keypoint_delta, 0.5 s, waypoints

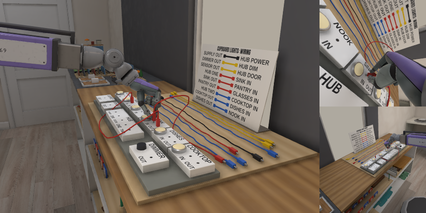R -29 294 837, 16 91 -38, 93 0 38, 0, tips 14 40 122, 16 61 122, 7 32 70, -8 29 64, -17 31 57. Base. Camera 1212, 0 30 95, 100 1 0

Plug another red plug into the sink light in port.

R500500500499501500499501500t504519491i503481494m500500500r499500499l501500501
